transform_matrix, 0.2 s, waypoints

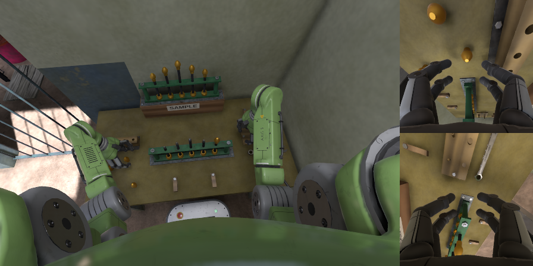R 409 -250 160, -1 1 -100, -95 -31 0, 40, tips 18 -28 147, 18 28 146, -18 28 146, -18 -28 146. L 400 300 62, -5 -30 -95, 99 -14 0, 56, tips 18 36 146, 18 -36 146, -18 -36 146, -18 36 146. Base. Camera 94 -7 880, 43 -5 -90, -11 -99 0
right matrix: 0.306 -0.952 -0.006 0.409 -0.952 -0.306 0.007 -0.250 -0.009 0.003 -1.000 0.160; gripper: 0.040; thumb: 0.018 -0.028 0.147; index: 0.018 0.028 0.146; middle: -0.018 0.028 0.146; ring: -0.018 -0.028 0.146
left matrix: 0.134 0.990 -0.047 0.400 0.945 -0.142 -0.296 0.300 -0.300 -0.005 -0.954 0.062; gripper: 0.056; thumb: 0.018 0.036 0.146; index: 0.018 -0.036 0.146; middle: -0.018 -0.036 0.146; ring: -0.018 0.036 0.146
base: 0.000 0.000 0.000

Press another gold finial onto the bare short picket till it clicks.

right matrix: 0.306 -0.952 -0.006 0.409 -0.952 -0.306 0.007 -0.250 -0.008 0.003 -1.000 0.160; index: 0.018 0.029 0.146; middle: -0.018 0.027 0.146
left matrix: 0.134 0.990 -0.046 0.400 0.945 -0.141 -0.294 0.300 -0.297 -0.004 -0.955 0.062
